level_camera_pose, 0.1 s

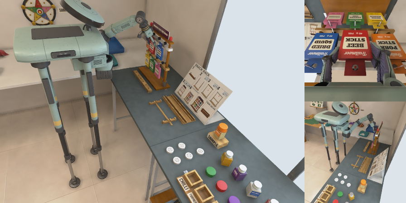R 64 636 1557, 46 86 22, -44 0 90, 79. Base. Camera 1772, 6 62 78, 100 -9 0
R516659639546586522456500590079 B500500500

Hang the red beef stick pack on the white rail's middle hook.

R516658639546586522456500590074
